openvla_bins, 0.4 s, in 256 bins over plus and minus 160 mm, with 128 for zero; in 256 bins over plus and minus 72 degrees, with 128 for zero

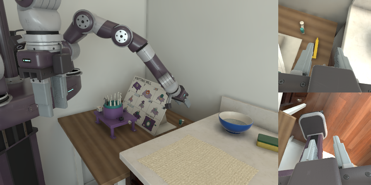R -185 31 409, -1 95 32, -26 31 -91, 36. L 241 58 1010, 53 51 68, 67 24 -70, 47. Base. Camera 599, 1 -95 -32

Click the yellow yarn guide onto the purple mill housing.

128 128 128 128 128 128 99 125 192 159 128 127 127 81 128 128 128
